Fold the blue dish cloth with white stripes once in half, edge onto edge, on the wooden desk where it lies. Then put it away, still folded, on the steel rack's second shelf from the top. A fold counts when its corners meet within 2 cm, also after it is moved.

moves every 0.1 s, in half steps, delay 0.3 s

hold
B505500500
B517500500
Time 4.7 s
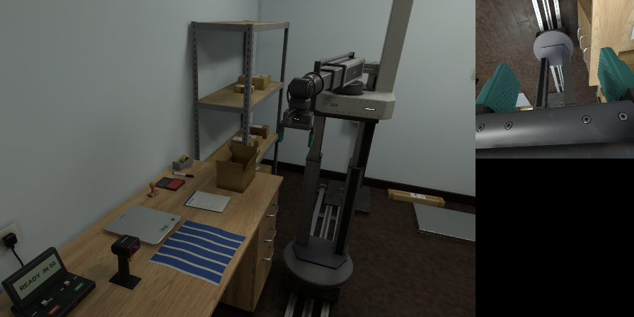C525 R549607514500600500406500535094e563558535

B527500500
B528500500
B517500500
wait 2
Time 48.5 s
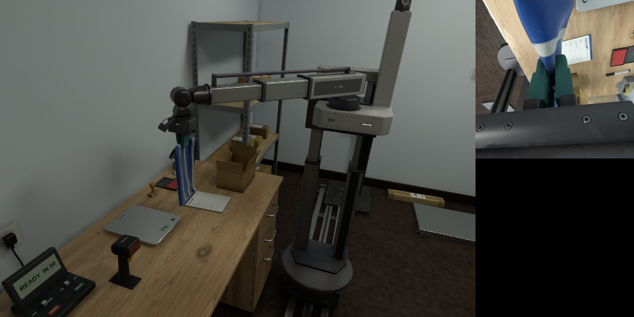C525 R445622536500600500407500537007e468574547

R584500551
R593500556500498500500
R594500558
R592500557
R592500557
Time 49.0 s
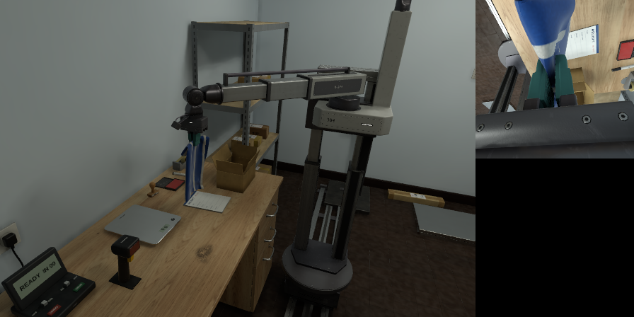C525 R460622546500600500407500537007e486574558

R593500556
R593500556
R594500558502498499500
R593500556
R593500556
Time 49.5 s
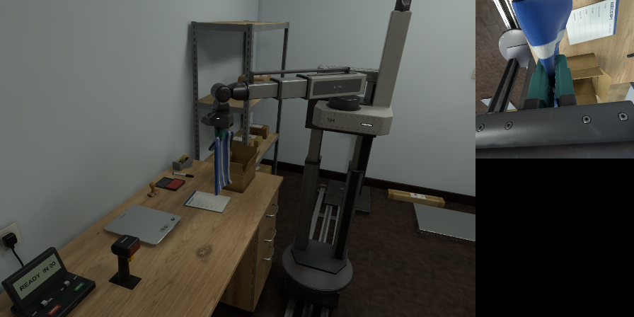C525 R483622560499600500407500537007e506574570

R592500557
R592500557
R589500554
R576500544
R553500532
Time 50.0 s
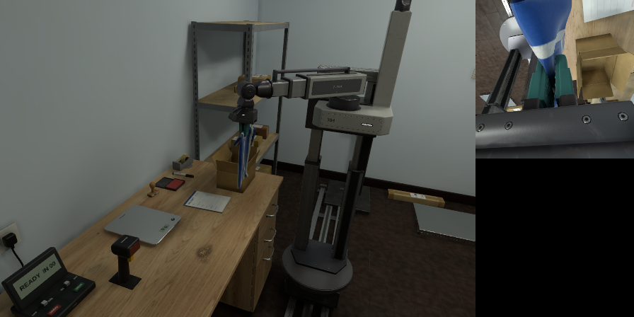C525 R508622575500600500407500536007e531574584

R526500517
hold
R500500500500498500500
R499500498
hold
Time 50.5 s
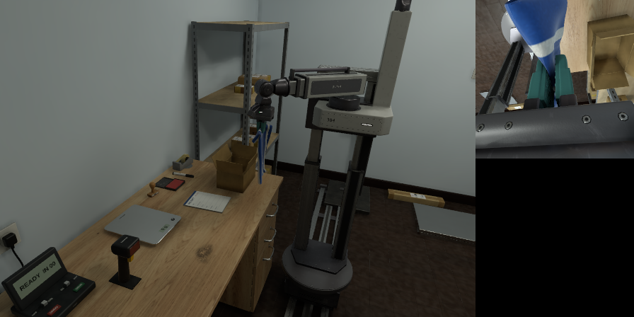C525 R525622585500600500407500536007e548574594

hold
hold
hold
hold
hold
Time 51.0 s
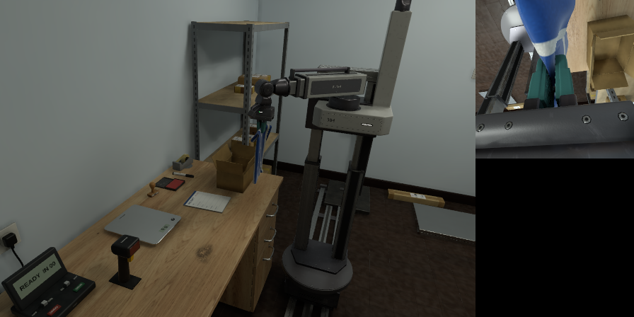C525 R525622585500600500406500535007e548574594

hold
hold
hold
hold
hold
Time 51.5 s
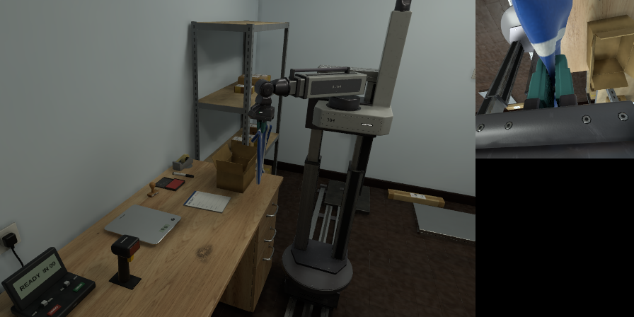C525 R525622585500600500406500535007e548574594

hold
hold
hold
hold
hold
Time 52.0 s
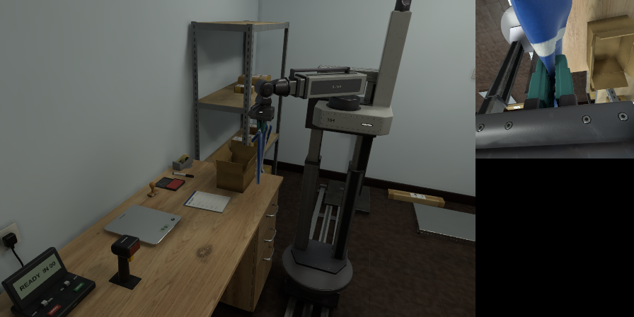C525 R525622585500600500406500535007e548574594

hold
hold
hold
hold
B498500500
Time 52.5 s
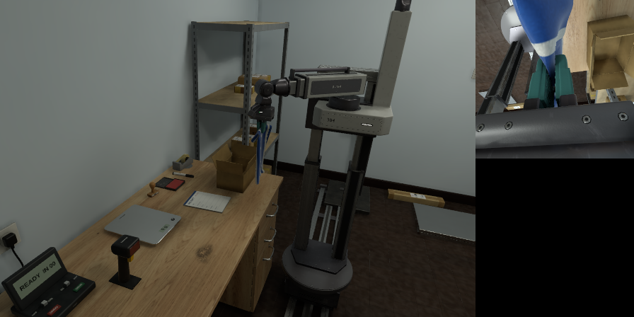C525 R525622585500600500406500535007e548574594

B492500500
B483500500
B474500500
B466500500
B459500500
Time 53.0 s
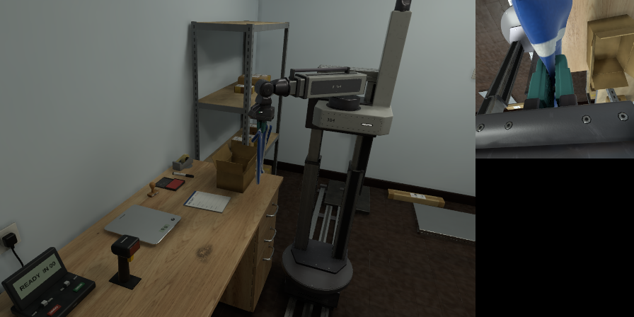C525 R525622587500600501406500535007e549574597

B453500500
B446500500
B441500500
B437500500
B434500500
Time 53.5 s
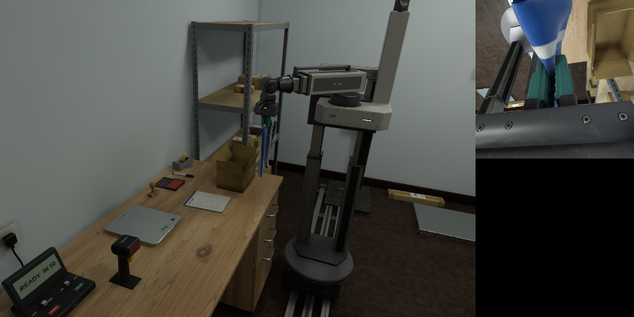C525 R532622605500600500406500535007e555574614

B432500500
B431500500
B433500499
B433500499
B437500500
